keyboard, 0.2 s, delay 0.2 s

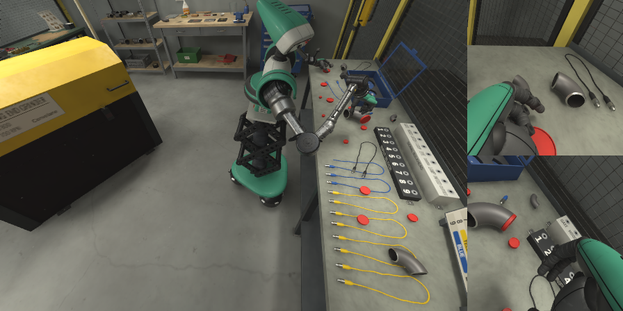R 587 602 784, 0 100 1, 97 -1 23, 42, tips 15 18 124, 23 75 125, 6 75 125, -10 40 66, -22 39 59. L 782 765 1636, 69 50 -52, -60 1 -80, 52, tips 15 -1 124, 15 -92 126, 7 -44 74, -10 -41 65, -22 -40 57. Base. Camera 1647, -5 75 66, 100 7 0

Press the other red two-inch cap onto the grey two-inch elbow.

L> a10 r6 w8
